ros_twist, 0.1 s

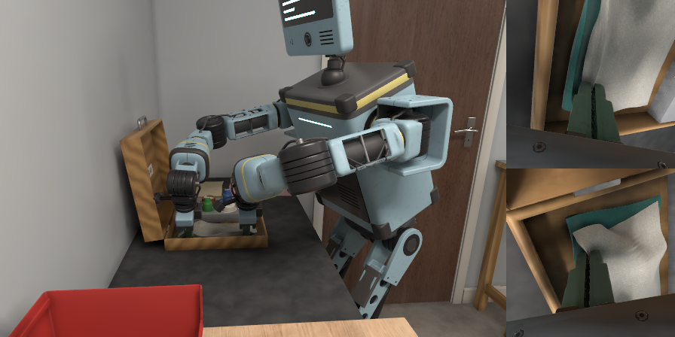R 521 -108 835, -14 -38 -91, -32 -86 41, 2. L 355 -47 835, -14 -37 -92, -31 -86 40, 2. Base. Camera 755 883 1332, -40 -87 -28, -91 41 0

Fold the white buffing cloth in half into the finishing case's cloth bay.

right_twist: {linear: {x: 0.003, y: 0.009, z: -0.007}, angular: {x: -0.04, y: 0.01, z: 0.00}}
right_gripper: {position: 0.002}
left_twist: {linear: {x: 0.005, y: 0.012, z: -0.012}, angular: {x: -0.02, y: 0.02, z: -0.02}}
left_gripper: {position: 0.002}
cmd_vel: {linear: {x: 0.000, y: 0.000}, angular: {z: 0.00}}
